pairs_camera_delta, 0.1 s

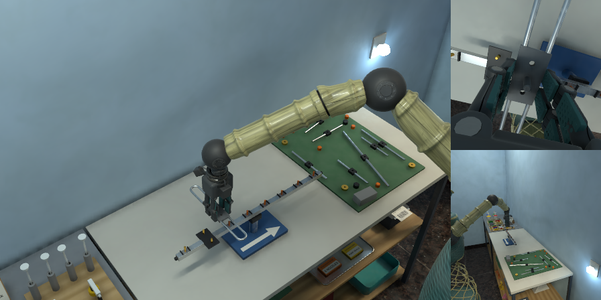R -22 184 1638, 1 75 67, 80 -40 45, 39. Base. Camera 2231, 0 -75 -67

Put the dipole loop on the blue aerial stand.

position x=-7 y=+13 z=-4 grip=-10 | base forward=+0 left=+0 turn_left=+0.0
